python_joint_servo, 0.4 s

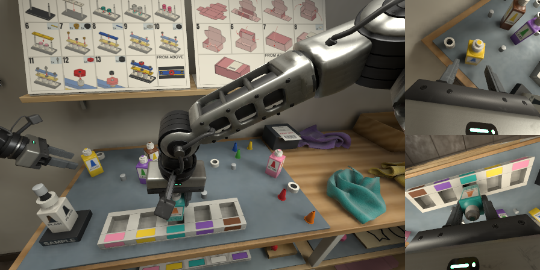R joints 119 10 -119 108 -77 55 -90, 388 20 109, 16 11 -98, -2 99 11, 41. L joints 95 53 -115 54 -33 57 -74, 600 364 93, 38 -55 -74, -82 -58 0, 59. Torso joints 416. Base. Camera 129 -12 451, 84 -11 -53, -13 -99 0
right.servo_j([2.074, 0.179, -2.072, 1.887, -1.347, 0.953, -1.578])
right.gripper.move(0.041)
left.servo_j([1.659, 0.932, -2.005, 0.948, -0.578, 0.995, -1.298])
left.gripper.move(0.059)
torso.move(0.416)
base.move(0.000, 0.000, 0.000)

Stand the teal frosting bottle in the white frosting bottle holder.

right.servo_j([2.068, 0.182, -2.087, 1.913, -1.374, 0.935, -1.550])
right.gripper.move(0.039)
left.servo_j([1.660, 0.935, -2.005, 0.949, -0.579, 0.995, -1.299])
